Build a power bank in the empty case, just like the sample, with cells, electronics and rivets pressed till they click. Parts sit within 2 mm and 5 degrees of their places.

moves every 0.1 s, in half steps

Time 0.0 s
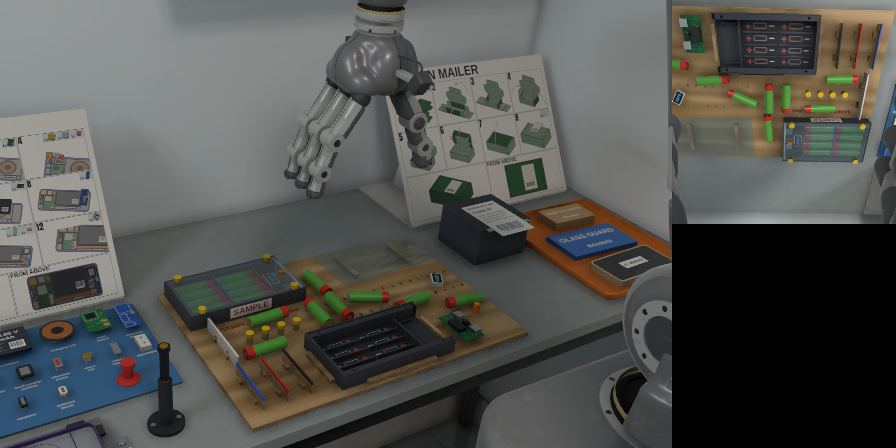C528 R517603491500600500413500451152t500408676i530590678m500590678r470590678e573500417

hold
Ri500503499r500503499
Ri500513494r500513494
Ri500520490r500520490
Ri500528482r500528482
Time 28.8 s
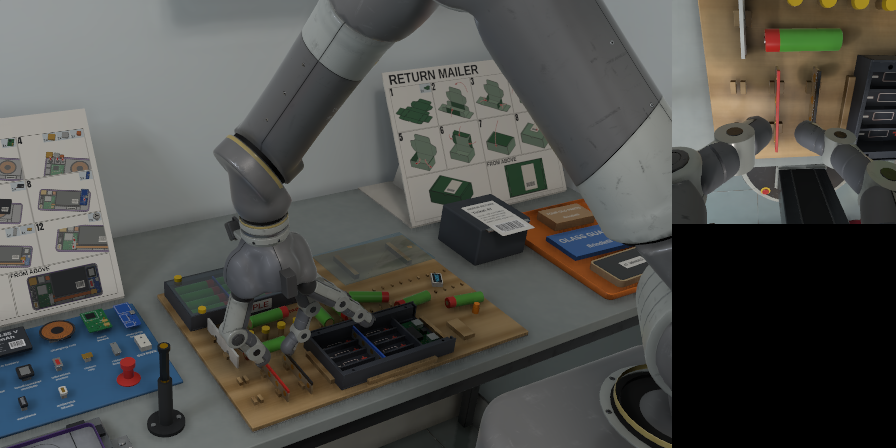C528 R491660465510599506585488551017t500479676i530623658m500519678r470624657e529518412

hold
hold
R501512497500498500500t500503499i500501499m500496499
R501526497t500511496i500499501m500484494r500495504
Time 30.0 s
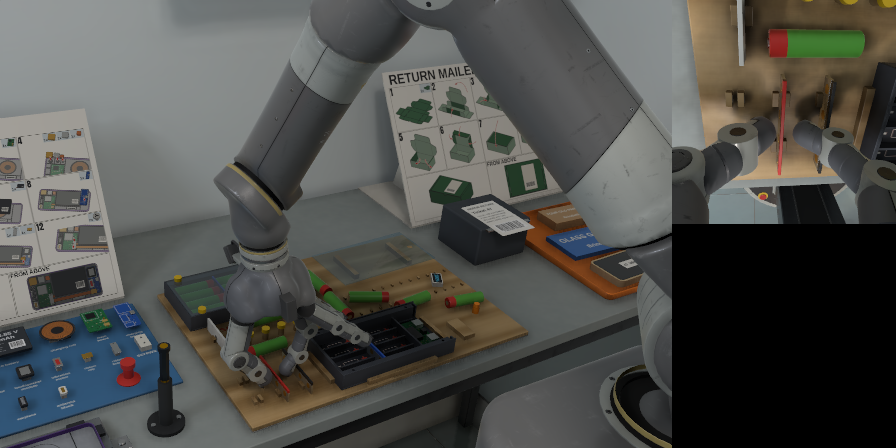C528 R491668465510599506584488552013t500481676i530622660m500517678r470625657e524522414

Rm500499500
Rm500499500
hold
Rt500505500i500503497m500494500
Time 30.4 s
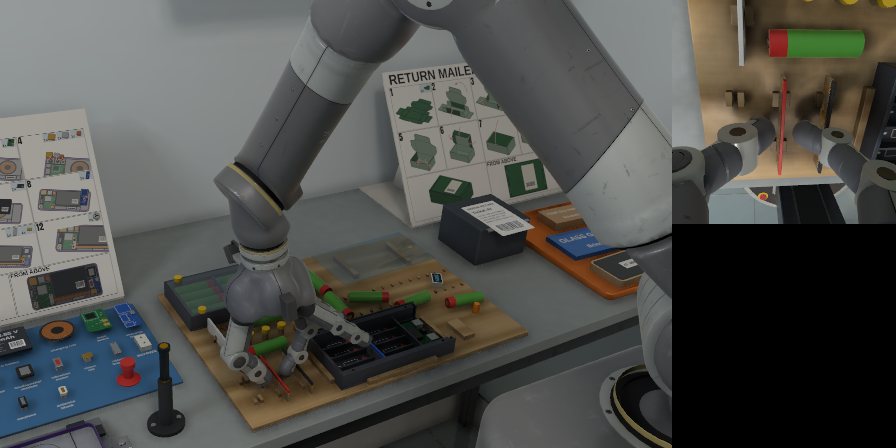C528 R491668465510599506584488552012t500481676i530622659m500517678r470625657e524522414

hold
Rm500494500
Rt500505500m500494499
R500496500t500505500m500495500
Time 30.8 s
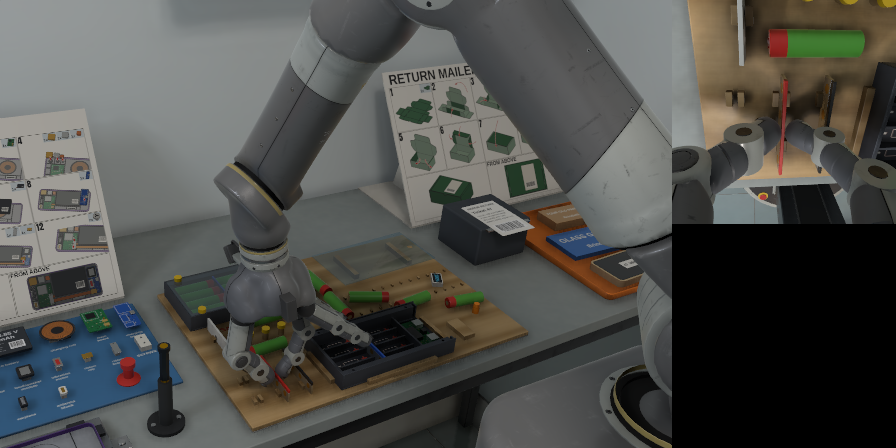C528 R491668465510599506584488552001t500486676i530621660m500510678r470625657e524522414

R500484500t500505500
R506468503t500502499i500503497m500496498r500499501
R530456517t500504497i500499500m500491495r500496503
R555454533499500498500t500505497i500495504m500488494r500491507
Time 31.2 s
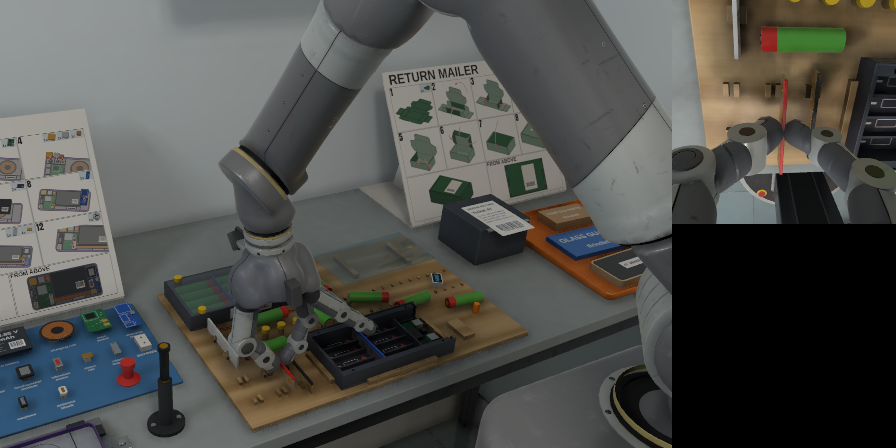C528 R494662466510599506584488552000t500487676i530620661m500509678r470623658e529518413

R577468548496502497500i500493505m500490495r500492507
R591482557496502497500t500507498i500494504m500489496r500492506
R598492560496500497500i500496503r500492506
R598496560496500497500t500507497r500492506
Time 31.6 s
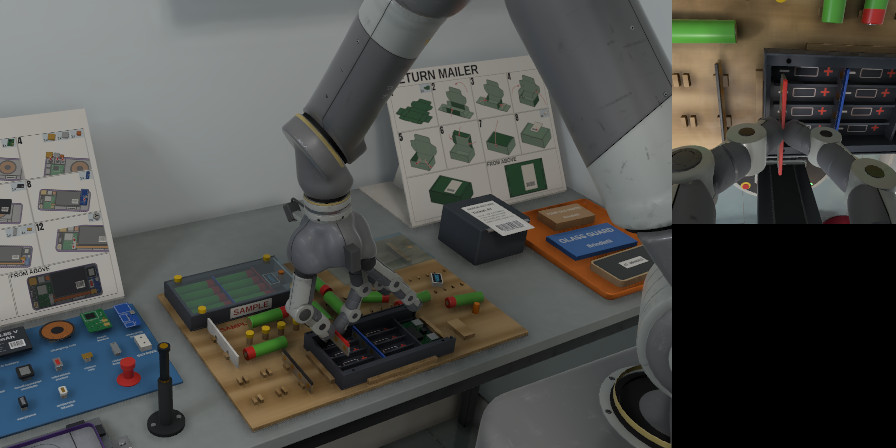C528 R513657478512599504585488552000t500487676i530607671m500508678r470613666e538514420

R598502560495500496500i500502499r500492505
R591506557r500492505
R579508547496500497500m500489495r500496502
R561510535r500495503
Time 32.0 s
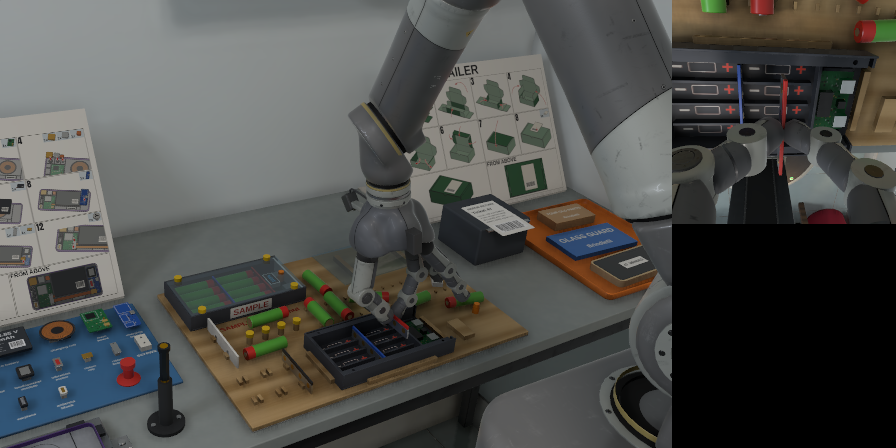C528 R531658489513599501584488552000t500488676i530608670m500509678r470605672e544514429

R536510523
R518510513
R506506503
R503504501
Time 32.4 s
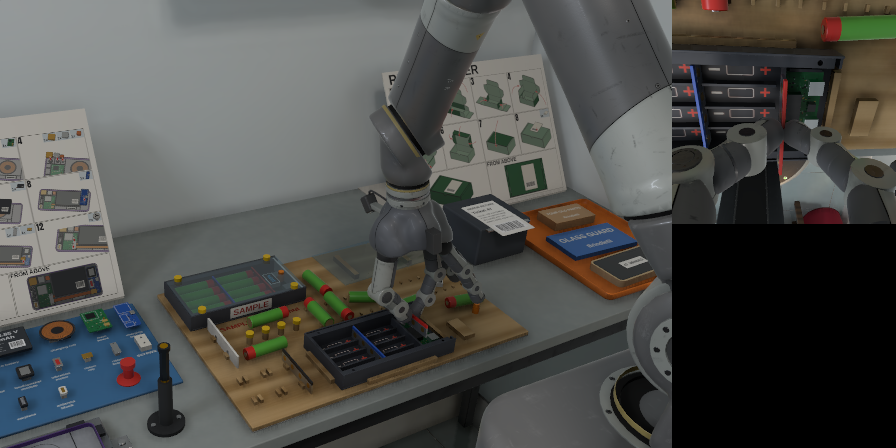C528 R539660494514599500584488553000t500488676i530609670m500508678r470601674e545515433

R500502500
hold
hold
R500500500
R498506501500502500500
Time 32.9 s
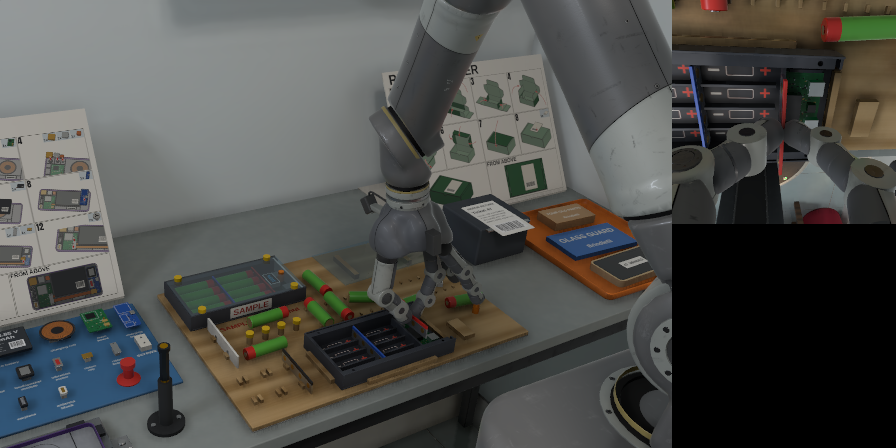C528 R539660494514599500584488553000t500488676i530609670m500508678r470601674e545515433

R497512499
R497510502
R497504504
R498504501504500503500
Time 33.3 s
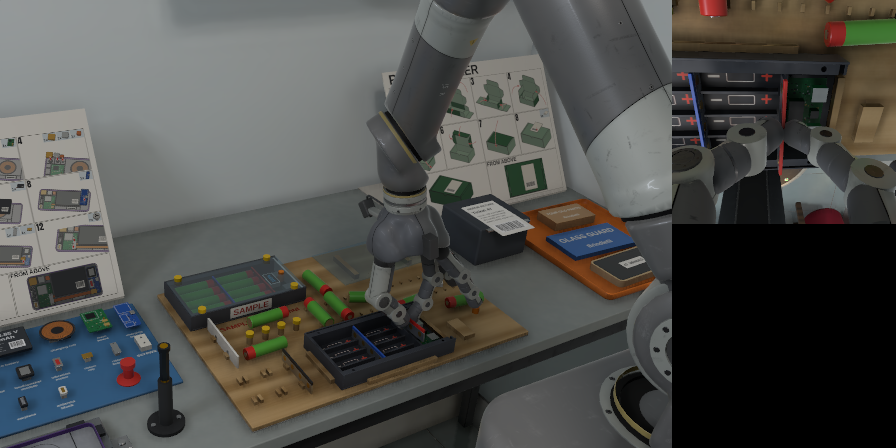C528 R538662494514599500585488552000t500488676i530609670m500508678r470601674e543517434

R501506497506500503500
R503508496509500504500
R504510495509500504500
R503506498
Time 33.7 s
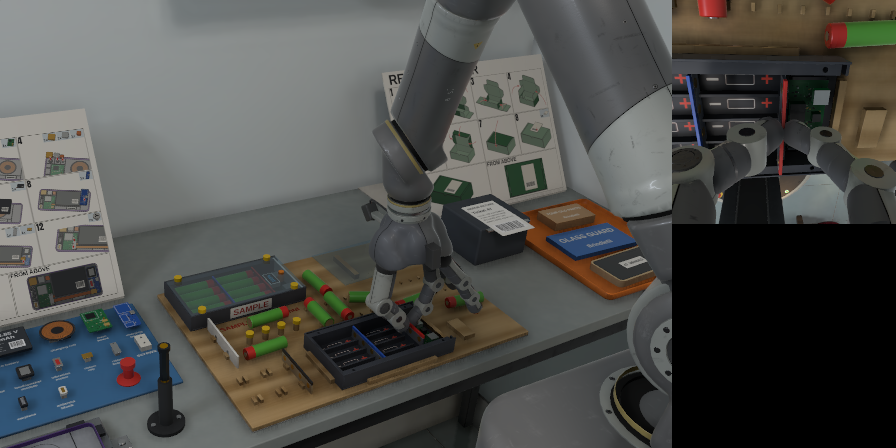C528 R538664494511599505585488551000t500488676i530609670m500508678r470601674e544516433

R503504501
R501506502
R500508500
R500506500
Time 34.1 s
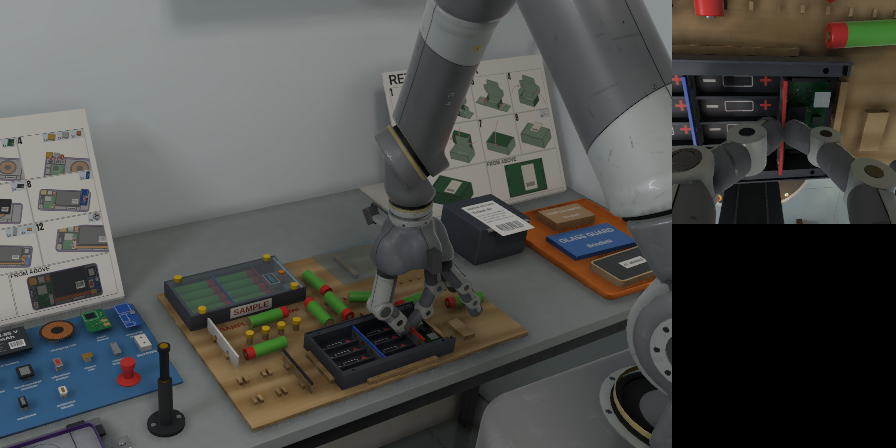C528 R539665494511599507585487551000t500488676i530609670m500508678r470601674e544516433

hold
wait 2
Rt500503499m500494498
Rt500500501m500499500
Rt500498500m500502500
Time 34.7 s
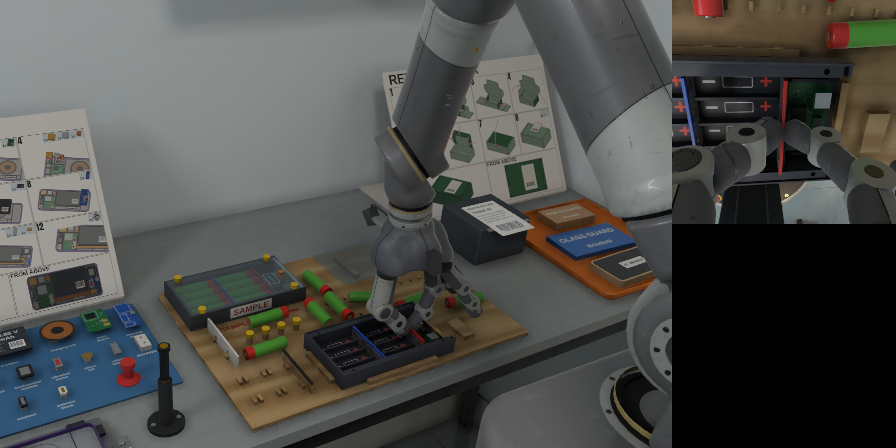C528 R539666494511599507585487551000t500487676i530609670m500509679r470601674e543516434

Rt500497500m500503500
Rt500496499m500504499
Rt500494499i500505497m500507499r500507496
Rt500496500i500508494r500513491
